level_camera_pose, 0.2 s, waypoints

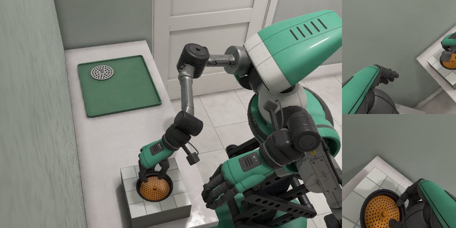R -18 911 631, 1 100 -1, -96 0 -28, 16, tips 15 25 124, 15 69 125, 6 44 69, -10 40 61, -21 40 56. L 164 689 449, 0 100 0, 98 0 19, 96, tips 15 12 123, 21 -106 124, 4 -106 125, -13 -107 122, -28 -104 102. Base. Camera 1014, 3 71 70, 100 -4 0
R496728408501600499404500472016t500500500i500500500m500500500r500500500l500500500 L541672362500600500598500519096t500500500i500500500m500500500r500500500l500500500 B500500500

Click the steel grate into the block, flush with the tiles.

R483724441501600499402501481017i500499500m500500503r500500504l500500502 B500501500
